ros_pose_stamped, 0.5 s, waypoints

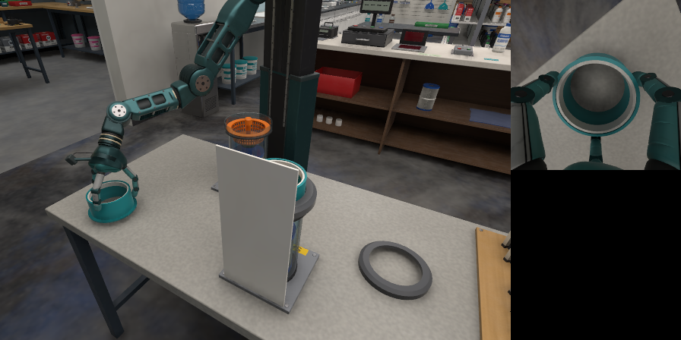R 648 18 63, 20 1 -98, -70 -70 -15, 117, tips 0 -67 153, 58 33 153, -58 33 153. Base. Camera 790 851 620, -55 -64 -54, -76 65 1
pose: {position: {x: 0.6479, y: 0.0180, z: 0.0633}, orientation: {x: -0.918, y: 0.383, z: -0.090, w: 0.042}}
gripper: {position: 0.1172}
thumb: {thumb_x: 0.0000, thumb_y: -0.0674, thumb_z: 0.1528}
index: {index_x: 0.0575, index_y: 0.0332, index_z: 0.1527}
middle: {middle_x: -0.0579, middle_y: 0.0334, middle_z: 0.1526}
base: {forward: 0.0000, left: 0.0000, turn_left: 0.000}

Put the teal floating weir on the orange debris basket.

pose: {position: {x: 0.6253, y: 0.0036, z: 0.1682}, orientation: {x: -0.900, y: 0.408, z: -0.139, w: 0.062}}
gripper: {position: 0.1026}
thumb: {thumb_x: 0.0000, thumb_y: -0.0446, thumb_z: 0.1528}
index: {index_x: 0.0269, index_y: 0.0150, index_z: 0.1506}
middle: {middle_x: -0.0274, middle_y: 0.0153, middle_z: 0.1506}
